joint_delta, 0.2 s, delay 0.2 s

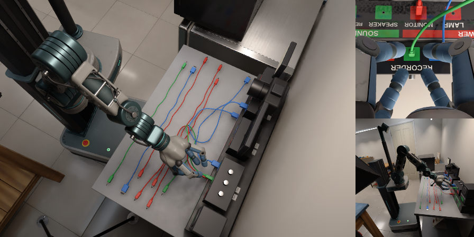R joints 74 -60 19 126 -2 -18 -48, 618 -272 141, 79 -15 -60, 55 61 57, 40, tips 0 -32 157, 30 0 157, 0 27 157, -27 0 157. Torso joints 564. Base. Camera 588 -470 1035, -9 37 -93, 96 27 2

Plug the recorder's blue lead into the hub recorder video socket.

R398430403595639527645501t500501500i500500499m500502501r498500501
